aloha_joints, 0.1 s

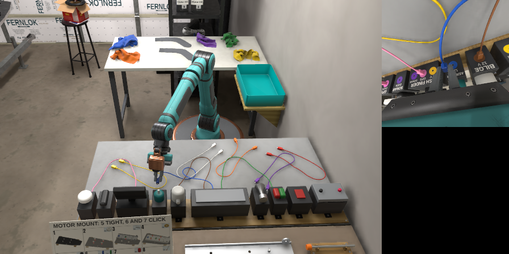R joints 17 13 91 13 40 -22, 886 -218 92, 59 -3 -80, 4 100 -1, 13. Camera 1807 1 1209, -76 -6 -65, -9 100 1
[0.296, 0.228, 1.596, 0.223, 0.703, -0.385, 0.12]

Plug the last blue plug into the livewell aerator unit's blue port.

[0.298, 0.271, 1.571, 0.370, 0.724, -0.618, 0.00]
